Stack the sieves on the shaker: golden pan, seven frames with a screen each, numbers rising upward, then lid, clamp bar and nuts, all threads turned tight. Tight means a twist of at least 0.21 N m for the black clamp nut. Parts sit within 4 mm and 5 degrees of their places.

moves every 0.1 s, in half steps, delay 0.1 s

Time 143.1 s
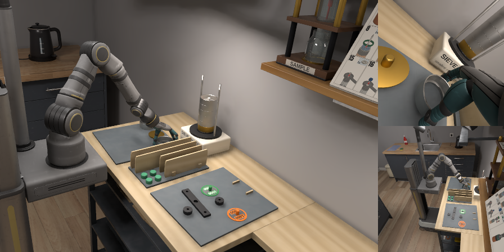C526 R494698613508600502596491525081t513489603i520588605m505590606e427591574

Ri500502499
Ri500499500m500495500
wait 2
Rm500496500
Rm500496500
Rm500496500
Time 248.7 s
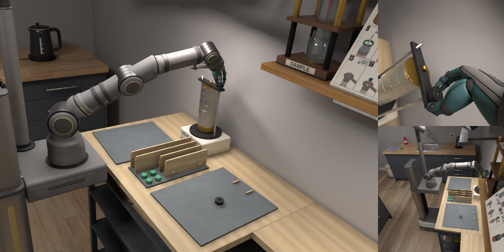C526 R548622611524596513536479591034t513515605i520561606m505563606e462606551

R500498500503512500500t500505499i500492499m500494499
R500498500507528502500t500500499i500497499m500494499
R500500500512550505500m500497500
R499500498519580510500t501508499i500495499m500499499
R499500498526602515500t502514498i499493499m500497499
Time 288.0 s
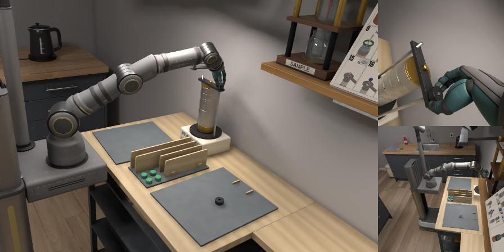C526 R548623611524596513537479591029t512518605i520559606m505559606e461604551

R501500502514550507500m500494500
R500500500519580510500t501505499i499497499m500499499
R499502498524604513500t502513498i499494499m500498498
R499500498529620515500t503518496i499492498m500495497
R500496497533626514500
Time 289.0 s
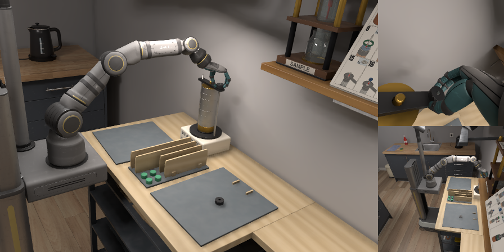C526 R549624610523596513595481476025t510518604i521556606m505556605e445597568

hold
R498496501503512500500t510516497m500495498
hold
Rt513516497
hold
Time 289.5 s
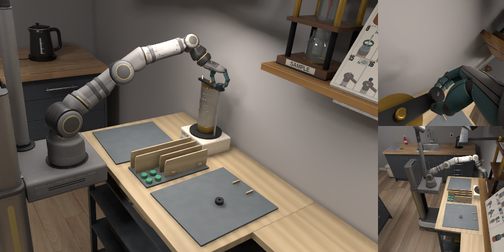C526 R549623610523596513589484456025t506518604i521556606m505556605e451606572

hold
Rt507508499i499496499m500497499
R498496501499496498500t499500500i500499500m500499500
R500496500496480495500t500499500i500501500m500501500
R500498500489458493500t500498500i500502500m500502500
R499500498481424490500t500498500i500503500m500502500
R499502498474396488500t500498500i500503500m500503500
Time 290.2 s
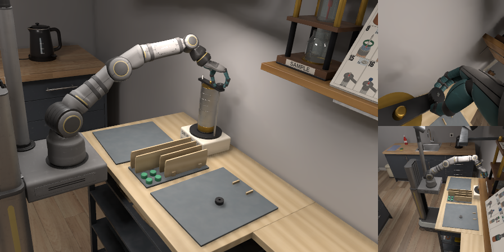C526 R549623611524596513592482465029t506516604i521557606m505558606e447602571

R499502498469376485500t502496500i500507500m500506500
R500500500469368482500t504498500i499505499
R501498502468366480500t505500500
R501494502470368480500i499501500m500501500
R502492499475382482500t503501500
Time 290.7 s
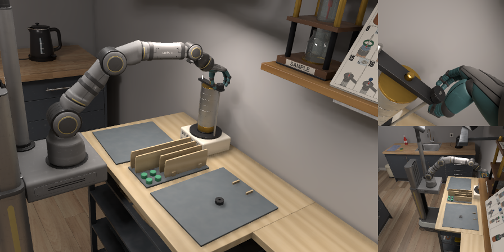C526 R548624611523597511584475548038t510513604i520564605m506564606e447592555

R503492495481400487500
R502496493488434492500
hold
hold
hold
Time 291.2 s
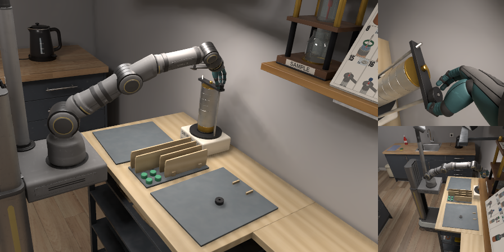C526 R549623611524596513535479591038t513514604i520564606m506565606e461605551

hold
R502500499
hold
hold
hold
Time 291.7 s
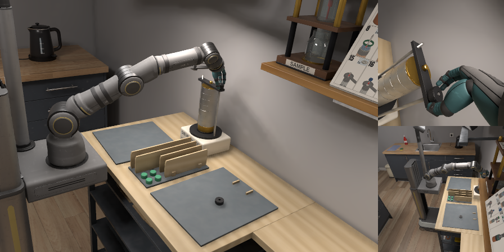C526 R548623611524596513534479592038t513514604i520564606m506565606e462606551

R500498500500502500500t500505501i500495500m500494500
R502498499500504500500t500505501
R502498499501506502500t500505500i500494500m500494500
R500498500504510502500t500500499i500494500m500494500
R500498500508528504500i500494500m500494500
R500500500512550505500i500499500m500494500
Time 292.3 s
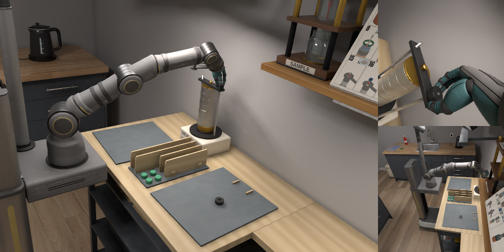C526 R549623611524596513538478590028t513516605i520557606m506557606e461605551

R499500498519580510500t501507499i500498499m500498498
R499502498524604513500t502514498i499496498m500497497
R499500498530620517500t503518497i499494498m499494497
R499498498533626517500t503515497i499493498
R500496500533628514500m499492497
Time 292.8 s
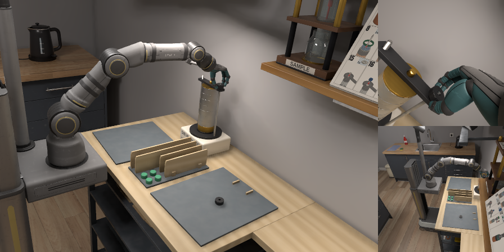C526 R548624610522597512585475545026t511519604i520557605m505557605e449592554

R500494500532628513500
R501494502527616511500m500492497
R501494502522598508500
R500494503515564503500
hold
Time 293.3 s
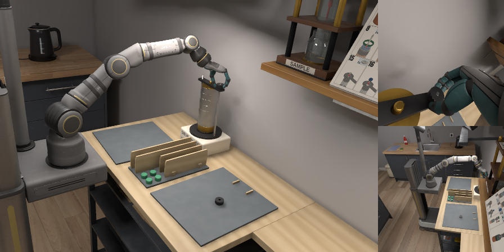C526 R549623610523596513592483464026t510517604i520556605m505555605e447601570

R497496503503512500500t506515497m500495499
hold
hold
hold
hold
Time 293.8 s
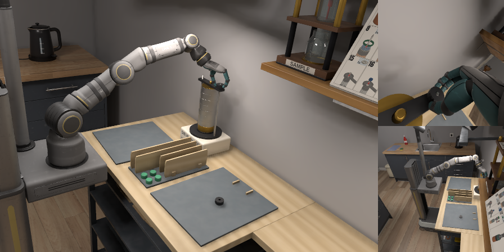C526 R549623610524596512588484455026t511517604i520556605m505555605e451607572

R500496503502498499500t503508499i499497499m500497499
R500496503499492498500t499500500i500499500m500499500
R500496503495478497500t500499500i500501500m500501500
R500498503490456495500t500499500i500502500m500502500
R498500501482424491500t501498500i500502500m500503500
R499502498474396488500t501497500i500503500m500503500
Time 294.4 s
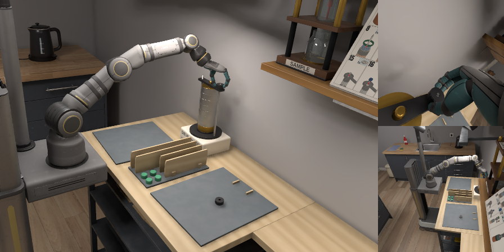C526 R549623611524596513592482465029t511515604i520557605m505557606e448602571

R499502498469376485500t501496500i500506500m500507500
R498500501468368480500t501499500
R500496500468366480500t501501500m500504500
R501494502470368480500
R503492497475382482500
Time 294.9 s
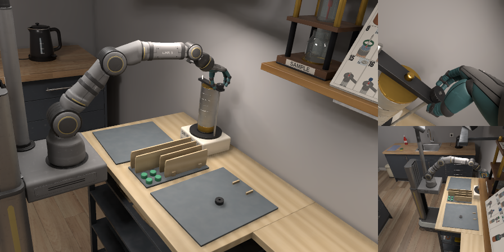C526 R548624611523597511584474548039t512513605i520564605m505564606e447592555

R505492496481400487500
R503496495488436492500
R500500494495466497500t500501500
hold
hold
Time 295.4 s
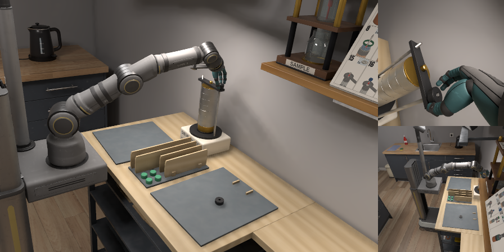C526 R549623611524596513536479591038t513514605i520564605m505564606e461605551

hold
hold
R502500499500502500500t500505500i500495500m500494500
R500500497500504500500
R500500497501506502500t500505500i500495500m500494500
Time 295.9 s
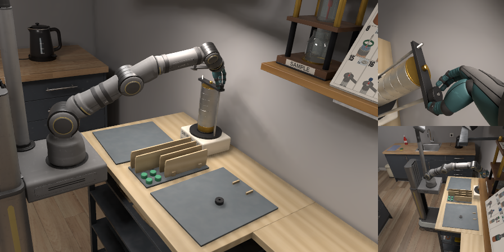C526 R548623611524596513535479591033t513516605i520562605m505562606e462606551

R502500499503512503500t500499500i500495500m500494500
R501500502507528505500i500495500m500494500
R500500500512550505500t500504499i500499500m500498499
R499500498519580510500t501511498i499499499m500498498
R497500497526604515500t502517497i499497499m500496498
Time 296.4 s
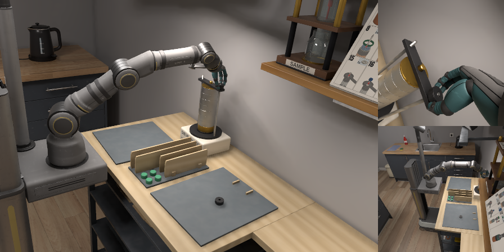C526 R549623611524596512552476582028t511516604i520557606m505556606e458600550

R499500498531620515500t503516497i499495499m500494498
R500498500533628514500i499493498
R501496502533630514500t504513497m500492497
R501494502532628513500t505513497
R503494503527616511500
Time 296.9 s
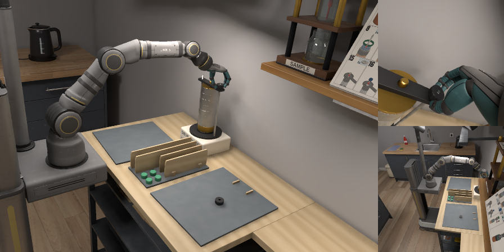C526 R548624610522597513597477509025t511519604i520558605m505557605e444592561

R501494504522598508500
R500496503515564506500i499494499m500496499
hold
Rt510516497
R500498503502504499500t509517496m500495498
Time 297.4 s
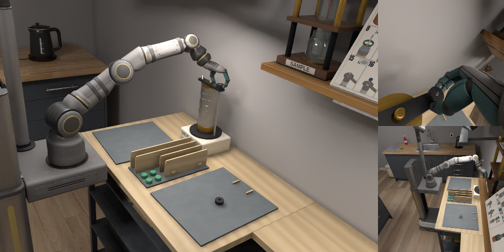C526 R548624610523596513588485456025t509518604i520557605m505555605e450606572

hold
hold
hold
R501498504500498500500t504508499i500497499m500497499
R501498504499496498500t500499500i500499500m500499500
R501496504499490498500i500501500m500501500
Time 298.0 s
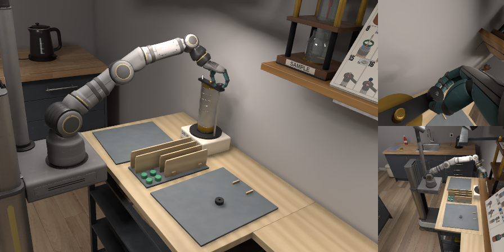C526 R548623610524596513588484455026t511518605i520557605m505555605e451606572

R500496503496482498500t500499500i500502500m500502500
R500496503492466496500t501499500i500503500m500502500
R500496500486450493500t501498500i500503500m500503500
R499494498485444492500t501493500i500509500m500511500
R499492498486446493500t501493500i500509500
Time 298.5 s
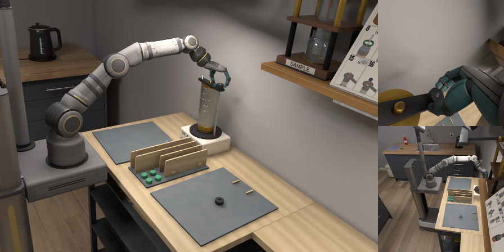C526 R549623611524596513595480475033t511514605i520560605m505559605e446600570

R499486498486450493500t502496500
R502480499489452493500
R502472499489452493500t501501500
R502466496490456495500
R501472486492470496500
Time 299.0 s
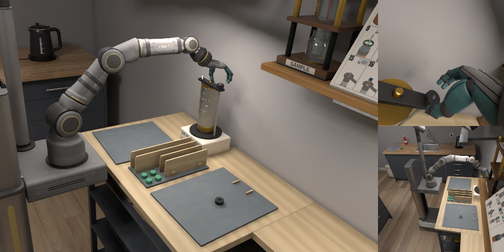C526 R548619611524596513596474512046t513510605i520569605m505569605e444592563

R502484472496484498500
R502514446497492500500
R502540419498496501500
R503562398497496503500
R502576388497496503500
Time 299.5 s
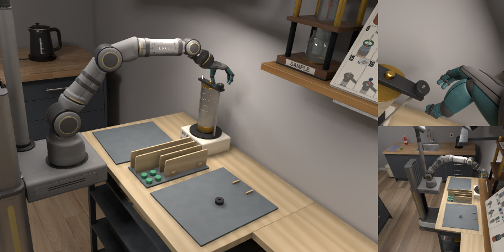C526 R549620601524596512594474524046t513510605i520569605m505569605e443588556

R502582385497496503500
R502584385497496503500
R502584385497496503500
R504584387497496503500
R504586387497496503500
